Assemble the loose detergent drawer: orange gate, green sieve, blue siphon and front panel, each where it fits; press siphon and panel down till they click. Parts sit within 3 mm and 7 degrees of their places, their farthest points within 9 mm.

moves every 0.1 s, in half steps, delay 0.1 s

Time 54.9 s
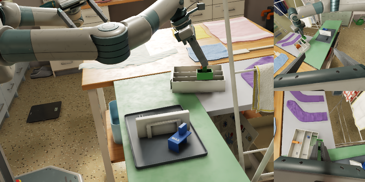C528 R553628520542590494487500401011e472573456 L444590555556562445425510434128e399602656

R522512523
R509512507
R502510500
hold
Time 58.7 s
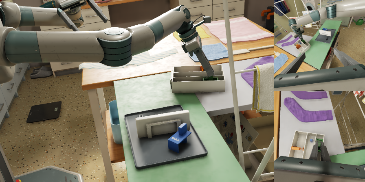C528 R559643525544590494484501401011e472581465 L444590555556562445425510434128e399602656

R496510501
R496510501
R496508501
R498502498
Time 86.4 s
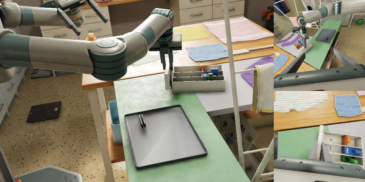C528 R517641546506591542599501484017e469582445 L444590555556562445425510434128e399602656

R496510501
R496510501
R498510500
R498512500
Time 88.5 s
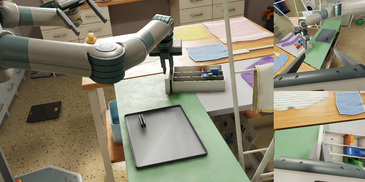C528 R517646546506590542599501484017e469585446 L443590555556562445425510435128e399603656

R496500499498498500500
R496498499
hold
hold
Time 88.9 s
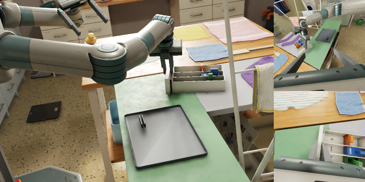C528 R517646546506590542599501484017e469585445 L444590555556562445425510434128e399602656

hold
hold
R496498501498500500537
hold
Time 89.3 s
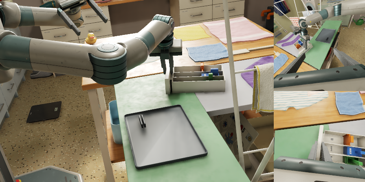C528 R517646546506590542599501484019e468585445 L444590555556562445425510434128e399602656

hold
hold
R498496500
R498492500
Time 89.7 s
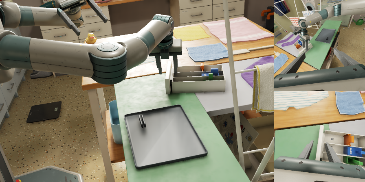C528 R517646546506591542599501484054e469584445 L444590555556562445425510434128e399602656

R498482500
R498460500
R498440498
R498430498
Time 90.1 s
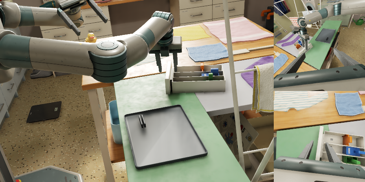C528 R517642546506591542599501484054e469583445 L444590555556562445425510434128e399602656

R496432499500500498500e505464503
R491444495497502494500e501466496
R484456490495504491500e501468494
R473460482489508483500
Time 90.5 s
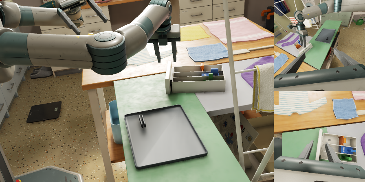C528 R516631546508591541599499483054e469577444 L444590555556562445425510434128e399602656

R461456474482510478500
R453448469480514473500
R451446469478514473500
R455450471480514475500
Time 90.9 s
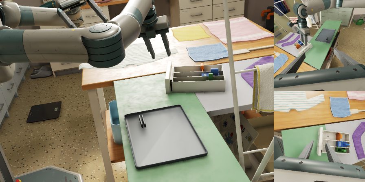C528 R510623541523592530596483477054e468569440 L444590555556562445425510435128e399602656

R464458475481510481500
R475472484486508488500
R484484490
hold
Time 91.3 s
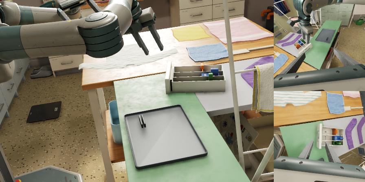C528 R504616537536591519592470474054e468562440 L444590555556562445425510434128e399602656

R496496499500500498500
hold
R498498500
hold
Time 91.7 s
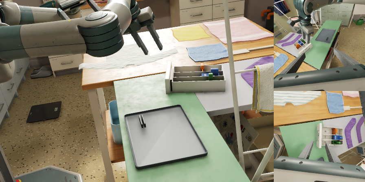C528 R504616537537591518591469474054e468562440 L444590555556562445425510434128e399602656

hold
hold
hold
hold
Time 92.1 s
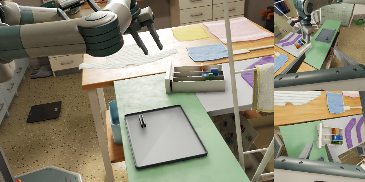C528 R504616537537591518591469474054e468562440 L444590555556562445425510434128e399602656

hold
hold
hold
hold
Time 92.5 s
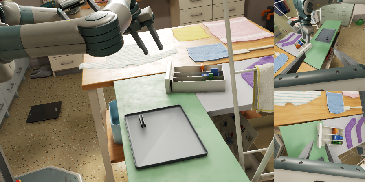C528 R504616537537591518591469474054e468562440 L444590555556562445425510434128e399602656

done
